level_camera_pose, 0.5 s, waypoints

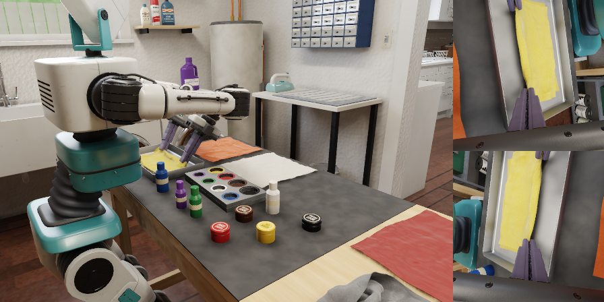R -166 414 1158, -53 82 -23, 67 57 47, 2. L -271 414 1310, -38 81 -44, -68 -57 -47, 2. Base. Camera 448, -1 31 95, 100 3 0
R459604539447582477567557547002 L432603577462581456432443453002 B500500500

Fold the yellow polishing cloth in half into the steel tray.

R459604540447581476567558547000 L433604578462581456432443453001
